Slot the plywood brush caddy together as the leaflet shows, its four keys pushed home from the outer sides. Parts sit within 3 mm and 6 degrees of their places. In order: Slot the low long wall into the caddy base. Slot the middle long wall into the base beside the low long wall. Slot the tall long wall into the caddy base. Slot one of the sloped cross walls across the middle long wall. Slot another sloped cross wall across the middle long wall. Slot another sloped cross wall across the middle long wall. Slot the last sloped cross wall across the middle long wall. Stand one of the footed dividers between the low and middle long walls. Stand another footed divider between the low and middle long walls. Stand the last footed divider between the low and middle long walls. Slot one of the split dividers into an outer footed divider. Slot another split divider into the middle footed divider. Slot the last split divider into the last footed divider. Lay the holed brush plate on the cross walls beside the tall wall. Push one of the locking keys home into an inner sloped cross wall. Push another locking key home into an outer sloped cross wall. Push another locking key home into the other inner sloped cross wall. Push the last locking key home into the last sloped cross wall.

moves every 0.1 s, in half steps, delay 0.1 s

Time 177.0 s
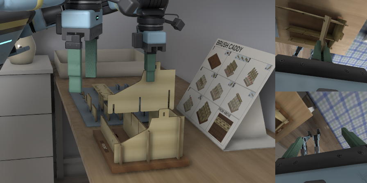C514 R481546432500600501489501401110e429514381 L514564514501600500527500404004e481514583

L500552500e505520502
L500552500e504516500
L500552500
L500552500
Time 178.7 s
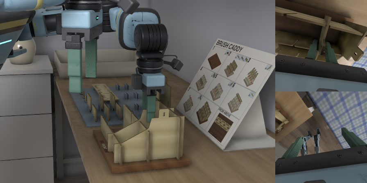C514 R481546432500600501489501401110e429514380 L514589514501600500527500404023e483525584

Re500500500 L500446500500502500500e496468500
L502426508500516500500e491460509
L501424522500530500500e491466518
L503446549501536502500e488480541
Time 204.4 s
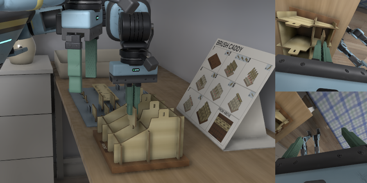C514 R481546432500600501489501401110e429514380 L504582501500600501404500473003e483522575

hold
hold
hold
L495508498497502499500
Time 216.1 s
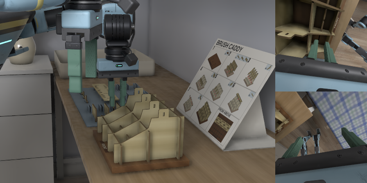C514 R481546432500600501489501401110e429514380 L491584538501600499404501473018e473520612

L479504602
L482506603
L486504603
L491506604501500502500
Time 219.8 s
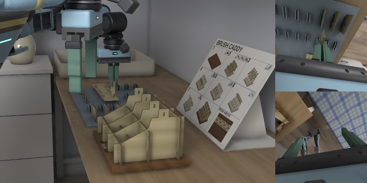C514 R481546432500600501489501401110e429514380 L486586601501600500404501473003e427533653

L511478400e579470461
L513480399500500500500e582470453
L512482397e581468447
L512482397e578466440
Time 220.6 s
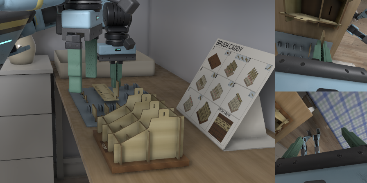C514 R481546432500600501489501401110e429514381 L490577557501600501404501473003e460520630

L512498402e554480417
L508518423498500501500
L505536454
L501540479
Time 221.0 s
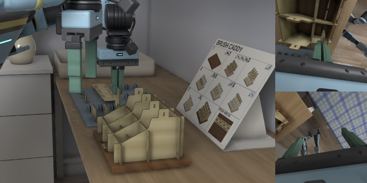C514 R481546432500600501489501401110e429514380 L492579538500600501404500473003e472517613

L500530496
L500516500
L501506502
hold
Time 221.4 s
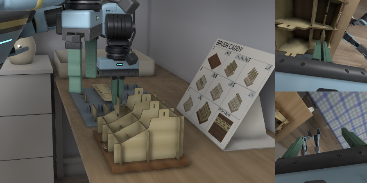C514 R481546432500600501489501401110e429514380 L492584537500600500404500473003e474520611

hold
L499506503499500498500
L499512503498500496500
L498516501
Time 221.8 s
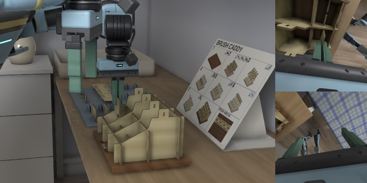C514 R481546432500600501489501401110e429514380 L492585537501600500404501473003e474520611

L500520500
L500534500
L500544500e505514496
L500548500
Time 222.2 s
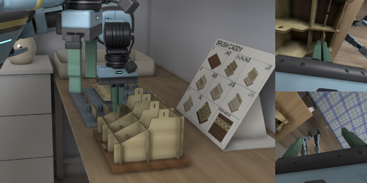C514 R481546432500600501489501401110e429514380 L492593537501600500404501473003e474524611

L500544500499500498500
L500534500
L500524500
L500522500
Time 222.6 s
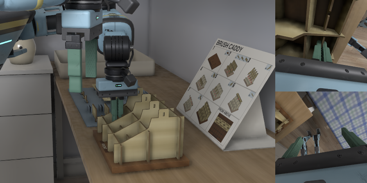C514 R481546432500600501489501401110e429514380 L492600537502600499404502473003e475527611

L500522500
L500516500
hold
hold
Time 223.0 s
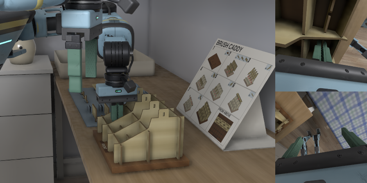C514 R481546432500600501489501401110e429514381 L492603537502600500404502473003e476529610

L500504500500500500515
hold
hold
hold
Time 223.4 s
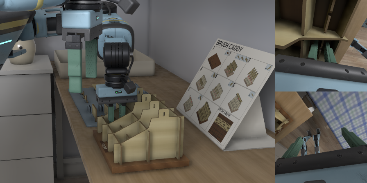C514 R482546432500600501489501401110e429514381 L492604537502600500404502473018e476529610

L500484500
L500458500
L494434507
L484416518e479452525
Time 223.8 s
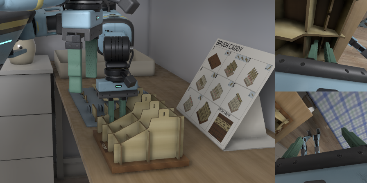C514 R482546432500600501489501401110e429514381 L492598537502600500404502473018e475528611

L466426540
L447452567
L441484587501498502500
L447506595
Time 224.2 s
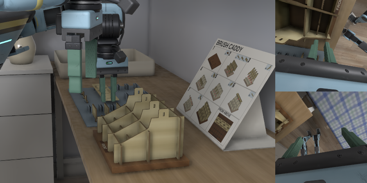C514 R481546432500600501489501401110e429514380 L482585551502600499404502473018e464521626

L458520599502500504500
L466526602e412528581
L469528605e399528578
L470522607
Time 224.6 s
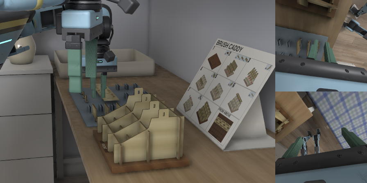C514 R482546432500600501489501401110e429514380 L474590573501600500404501473018e445527644

L474526591
L481540564501498502500
L490540536
L497520512503500501500
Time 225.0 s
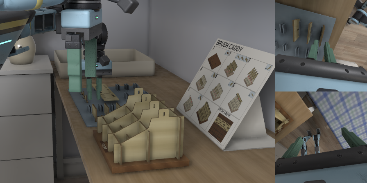C514 R481546432500600501489501401110e429514381 L470596587500600500404500472018e431533652

hold
hold
hold
L500514500497500499500
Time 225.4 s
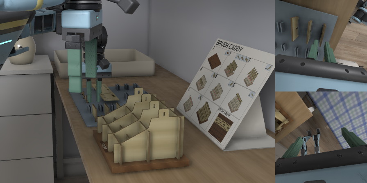C514 R481546432500600501489501401110e429514380 L470597588500600501404500472018e430534652

L498530501
L498534501
L500530500
L500518500
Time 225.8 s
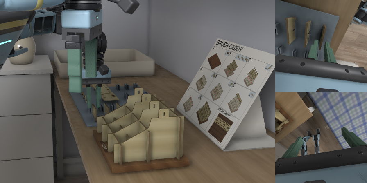C514 R481546432500600501489501401110e429514381 L470603588501600499404500472018e429535653

hold
hold
L500500500500500500482
hold
hold
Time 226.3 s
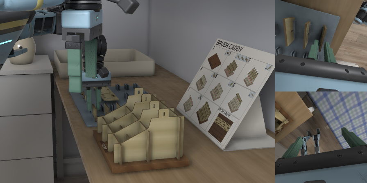C514 R481546432500600501489501401110e429514381 L470605588501600499404500472011e430536652

hold
L500496500
L500472500
L501448497500498500500
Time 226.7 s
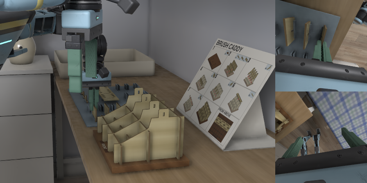C514 R481546432500600501489501401110e429514381 L470604588500600499404500472003e429536653

L504444485500484500500
L510450469500470500500
L519454447500464500500e560466472
L528454427500462500500e585454454
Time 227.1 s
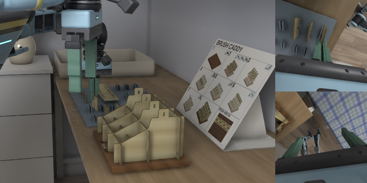C514 R481546432500600501489501401110e429514381 L471592583501600499409501458003e436531650

L528456418500462500500
L527458417500462500500
L529460416500462500500
L529466416500462500500
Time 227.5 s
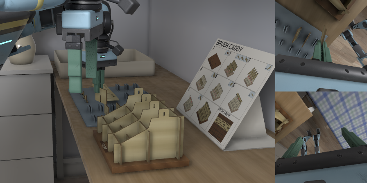C514 R481546432500600501489501401110e429514381 L477582566501600500425501434003e454522636

L527470417500462500500e564464428
L527474417499462498500e556464426
L529478416499464498500e550468424
L527480417498464501500
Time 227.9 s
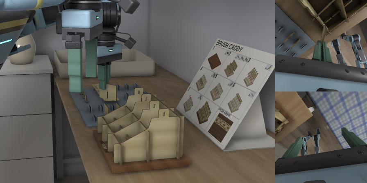C514 R482546432500600501489501401110e429514381 L482577550501600501444501417003e464516624

L529482416498462501500
L527486417499462498500
L527488417499462498500
L527490417500462500500e526484418
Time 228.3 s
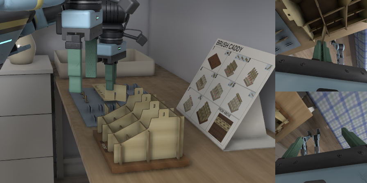C514 R481546432500600501489501401110e429514381 L489572529500600500472500404003e475511602

L527494417500464500500e520484416
L528494418499464498500e517490417
L528496418499462498500e513496419
L527500421499462498500e510500418
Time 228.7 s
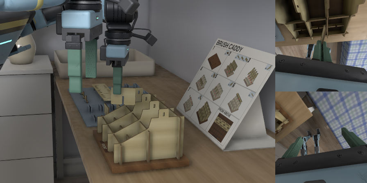C514 R481546432500600501489501401110e429514381 L495571511500600500500500400003e479508583

L520520440500468500500e507508439
L512536464499474498500
L506540484499482498500
L503530496499488498500
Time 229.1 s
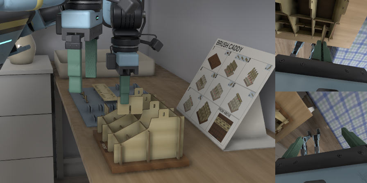C514 R481546432500600501489501401110e429514380 L498575500500600500522501402003e480510574

L501518502
hold
hold
hold
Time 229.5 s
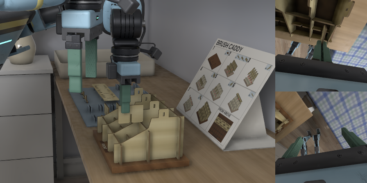C514 R481546432500600501489501401110e429514381 L499579499500600500527500404003e481512573

L499508503498500501500
L498516505
L498518505
L499520503
L500528500
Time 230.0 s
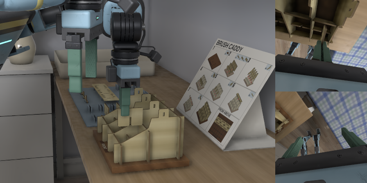C514 R481546432500600501489501401110e429514380 L498581500500600499527499404003e481513574

L500538500
L500544500
L500546500e505518491
L499546498
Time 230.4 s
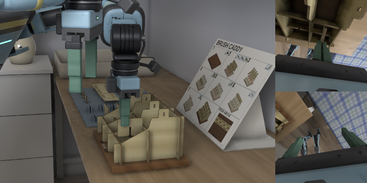C514 R481546432500600501489501401110e429514381 L498590500500600499527499404003e482518573

L498544501
L498544501
L500540500
L500524500
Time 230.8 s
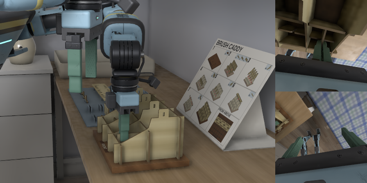C514 R481546432500600501489501401110e429514380 L498599500500600499527499404003e483522572

L500508500
hold
hold
L500504500500500500515
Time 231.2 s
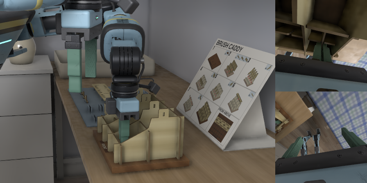C514 R481546432500600501489501401110e429514381 L498601500500600499527499404003e483524572

hold
hold
hold
L498494501
L500472500
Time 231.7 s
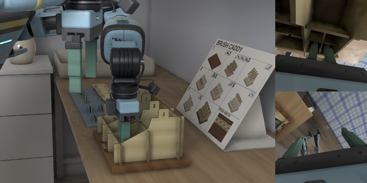C514 R481546432500600501489501401110e429514380 L498602500500600499527499404018e483524572

L501448502500504500500e494468507
L500434509500516500500e492462517
L495436522500530500500e491464528
L490450549501538502500
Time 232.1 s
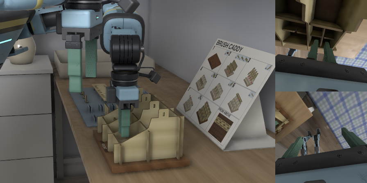C514 R481546432500600501489501401110e429514380 L498592501500600499522499402018e482519574

L486462575501538502500
L483476587500538500500
L480482591500538500500
L480490591501538502500e473496590
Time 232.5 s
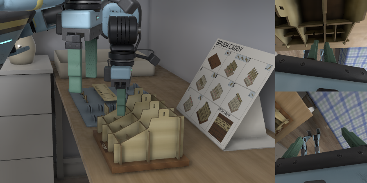C514 R481546432500600501489501401110e429514380 L496584515500600499493499400018e480514589

L481498593501538502500e469502589
L481506593501538502500e465508587
L479510593501538502500e460510585
L479512592500538500500
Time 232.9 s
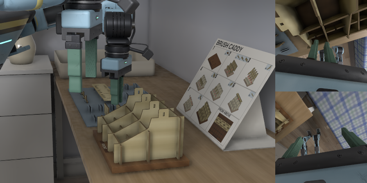C514 R481546432500600501489501401110e429514380 L491583535500600499465499406018e473515609

L479514592500540500500
L481516593501540502500
L481516593501538502500
L479516592501538502500
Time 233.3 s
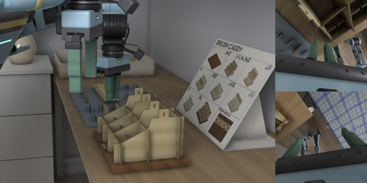C514 R481546432500600501489501401110e429514380 L487586555500600499439499421018e463520628

L479516592500538500500e426522568
L481516593500538500500e424524560
L480516591500538500500e420528555
L482520584502538499500
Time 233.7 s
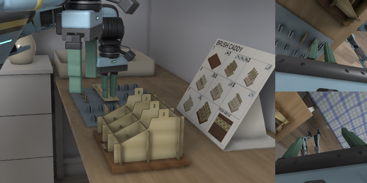C514 R481546432500600501489501401110e429514380 L483589576499600499419499441018e447526643

L483526572503538501500
L490532544501534502500
L498534519500528500500
L500522504500516500500
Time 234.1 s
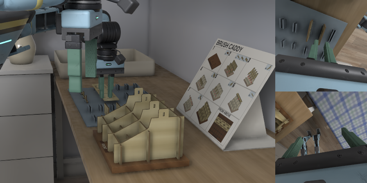C514 R481546432500600501489501401110e429514380 L480595590499600499406499465018e434532651

hold
hold
hold
L500514500501500497500
L500528500
